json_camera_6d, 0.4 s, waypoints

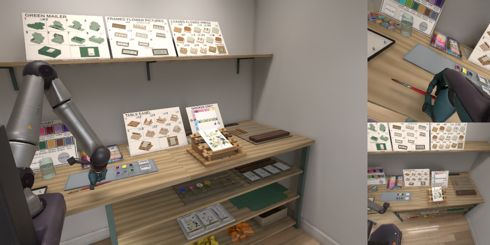R -423 302 940, -19 96 18, -35 -24 91, 0, tips 18 36 106, 19 53 108, 6 44 67, -10 41 60, -22 40 54. Base. Camera 580, -4 -96 -27
{"arm": {"position": [-0.423, 0.302, 0.940], "rotation": [-0.918, -0.109, -0.381, -0.347, -0.242, 0.906], "gripper": 0.000, "thumb": [0.018, 0.036, 0.106], "index": [0.019, 0.053, 0.108], "middle": [0.006, 0.044, 0.067], "ring": [-0.010, 0.041, 0.060], "little": [-0.022, 0.040, 0.054]}, "base": [0.000, 0.000, 0.000]}

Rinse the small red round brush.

{"arm": {"position": [-0.422, 0.333, 0.947], "rotation": [-0.918, -0.109, -0.381, -0.347, -0.244, 0.906], "gripper": 0.000, "thumb": [0.018, 0.039, 0.105], "index": [0.019, 0.049, 0.106], "middle": [0.006, 0.044, 0.068], "ring": [-0.010, 0.041, 0.060], "little": [-0.021, 0.040, 0.054]}, "base": [0.000, 0.000, 0.000]}
